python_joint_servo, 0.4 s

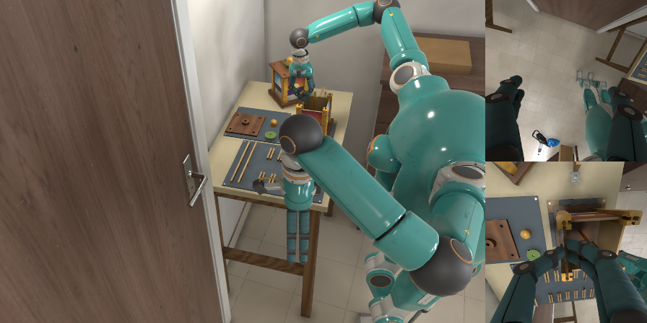R joints 60 110 -62 102 -72 76 22, 349 -521 157, -7 4 -100, -97 23 8, 0, tips 0 -9 145, 12 8 146, -12 8 147. L joints 110 90 -61 98 -65 115 -49, 398 351 417, 0 -1 -100, 0 -100 1, 126, tips 0 75 145, 12 -74 147, -12 -74 147. Torso joints 465. Base. Camera 430 937 1111, 9 -74 -66, -100 -7 -5
right.servo_j([1.042, 1.912, -1.085, 1.784, -1.250, 1.320, 0.381])
right.gripper.move(0.000)
right.move_thumb(0.000, -0.009, 0.145)
right.move_index(0.012, 0.008, 0.146)
right.move_middle(-0.012, 0.008, 0.147)
left.servo_j([1.928, 1.570, -1.065, 1.718, -1.136, 2.011, -0.852])
left.gripper.move(0.126)
left.move_thumb(0.000, 0.075, 0.145)
left.move_index(0.012, -0.074, 0.147)
left.move_middle(-0.012, -0.074, 0.147)
torso.move(0.465)
base.move(0.000, 0.000, 0.000)

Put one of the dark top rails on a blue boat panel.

right.servo_j([1.037, 1.896, -1.088, 1.768, -1.251, 1.329, 0.376])
right.move_thumb(0.000, -0.001, 0.142)
right.move_index(0.012, 0.002, 0.144)
right.move_middle(-0.012, 0.002, 0.144)
